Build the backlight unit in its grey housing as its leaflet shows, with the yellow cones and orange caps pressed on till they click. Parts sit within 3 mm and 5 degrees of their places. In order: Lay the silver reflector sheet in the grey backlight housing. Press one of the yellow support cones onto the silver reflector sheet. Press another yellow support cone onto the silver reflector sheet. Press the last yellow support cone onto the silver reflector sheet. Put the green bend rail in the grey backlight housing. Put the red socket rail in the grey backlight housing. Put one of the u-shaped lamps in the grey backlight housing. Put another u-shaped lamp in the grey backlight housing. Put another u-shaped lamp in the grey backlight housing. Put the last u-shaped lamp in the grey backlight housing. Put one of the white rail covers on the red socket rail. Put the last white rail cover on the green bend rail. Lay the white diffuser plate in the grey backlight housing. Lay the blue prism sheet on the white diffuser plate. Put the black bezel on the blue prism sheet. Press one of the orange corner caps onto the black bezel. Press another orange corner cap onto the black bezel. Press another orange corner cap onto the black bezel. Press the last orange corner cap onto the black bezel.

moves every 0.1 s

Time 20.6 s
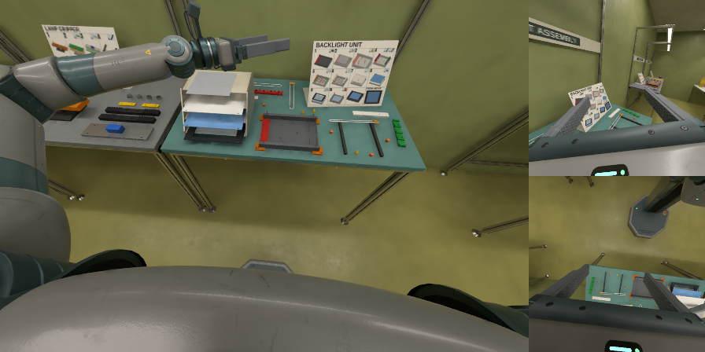C558 R612513321500600500400500509128e635476245 L509558398591502541540475412128e375556326 E506557

L448524521472476471500e479533479
L445527518474476471500e479530478
L442529515475476472500e481528478
L440531512476477472500e481526477
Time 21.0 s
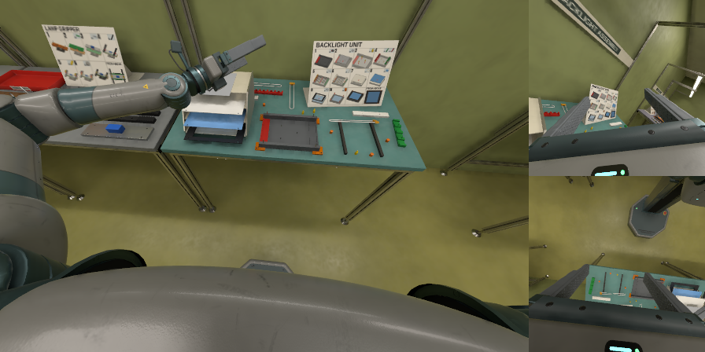C558 R612513321500600500400500509128e635476245 L490568406573490568545432442128e367566319 E506557

L438532508478477474500e482522477
L438533504480478475500e483520477
L438533500483478477500e485518478
L440532497485479478500e485514479
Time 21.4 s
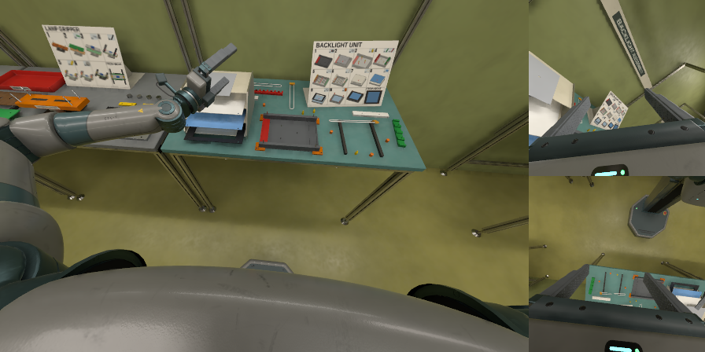C558 R612513321500600500400500509128e635476245 L472578407553490584535412467128e361572311 E506557

L443531493486480479500e487511481
L445529491488481481500e488510482
L449527490489483483500e490509483
L453525488491484485500e491509484
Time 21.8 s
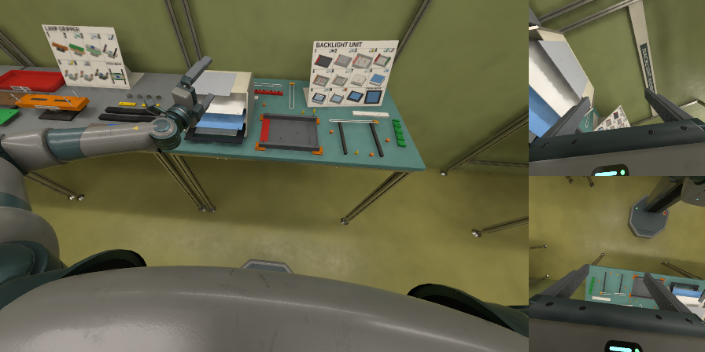C558 R612513321500600500400500509128e635476245 L452589405530494595517402489128e357576304 E506557

L458522488492485487500e492505487
L463519487494487489500e494505489
L468516488495488490500e495504491
L474513489496490492500
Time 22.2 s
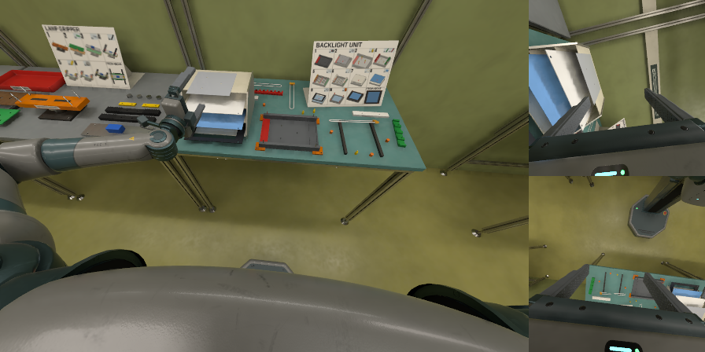C558 R612513321500600500400500509128e635476245 L441595401517498599506400497128e354577300 E506557

L478510491497492494500
L484507493498494496500
L490504495
hold
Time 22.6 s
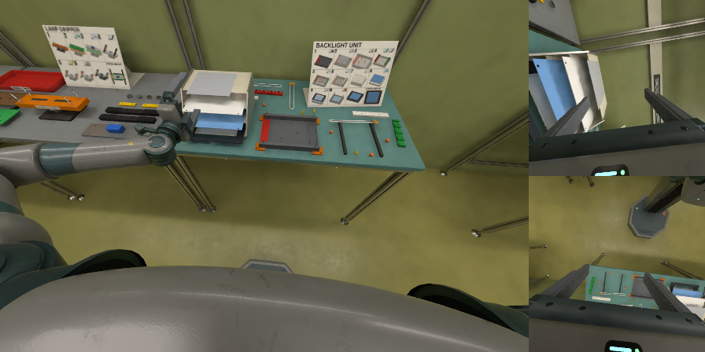C558 R612513321500600500400500509128e635476245 L435598399509500600501400500128e353578297 E506557

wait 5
L501498498
hold
L500498498500500499500
hold
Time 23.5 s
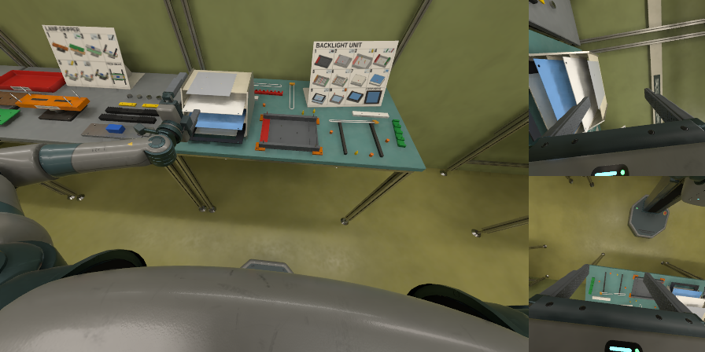C558 R612513321500600500400500509128e635476245 L434598398509500600500400500128e353579297 E506557

hold
L500499499500500500500
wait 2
R502500498501501501500
R505500497501503502500
R508500496502505504500
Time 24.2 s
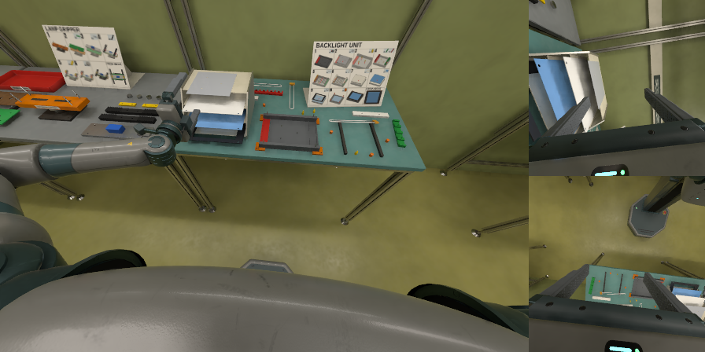C558 R612513321499600500400499510128e635476244 L434598398509500600500400500128e353579297 E506557

R511500495502507505500
R513501494503508506500
R516502494503510508500
R518503493503511509500e514515485
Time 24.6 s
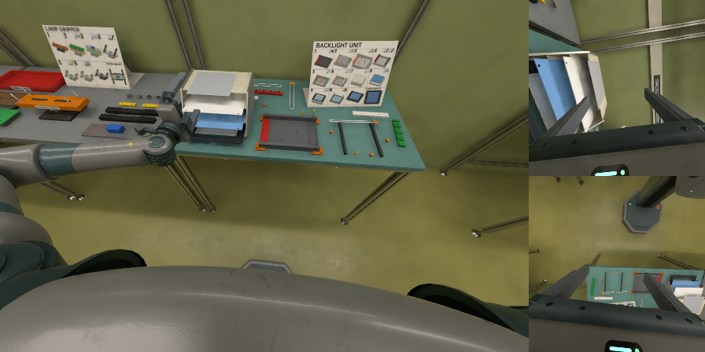C558 R615513320494600503402493517128e639480241 L434598398509500600500400500128e353579297 E506557

R520504492504513511500e516517483
R522505492504515513500e518520481
R524506491504516514500e521525481
R526508492504517516500e523528481
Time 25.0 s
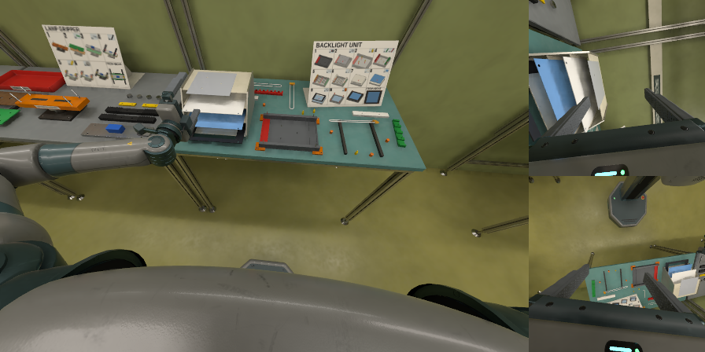C558 R622515318482598509407480531128e645486235 L434598399509500600500400500128e353578297 E506557

R527510492503518517500e524533481
R527512493503519519500e524536481
R526514494502519521500e525541482
R526517496502519523500e525545483
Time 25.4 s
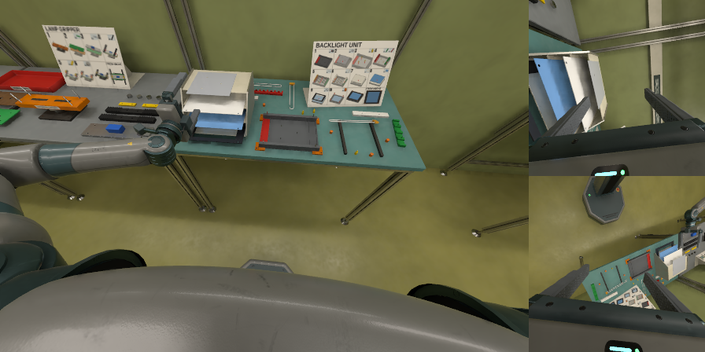C558 R632519316463591519424458550128e653498228 L434598399509500600500400500128e353578297 E506557

R525519498501519525500e524548486
R524522501500519526500e523552488
R522524504499518527500e522555493
R518526508498517529500e520558495
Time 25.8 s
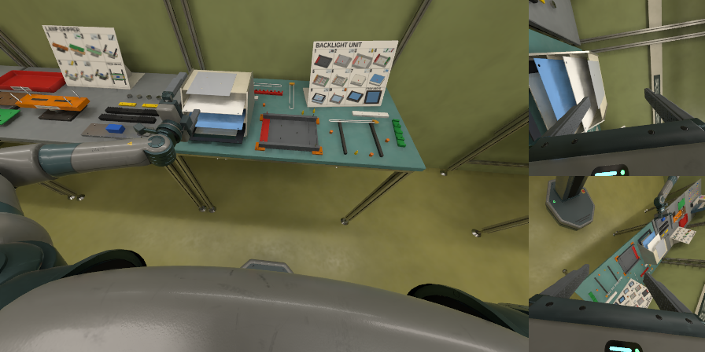C558 R639525316446579529448442562128e661515224 L434598399509500600500400500128e353578297 E506557

R515528511497516530500
R511529516495515531500
R507529520493513532500e513564512
R502530525492511533500e511564518
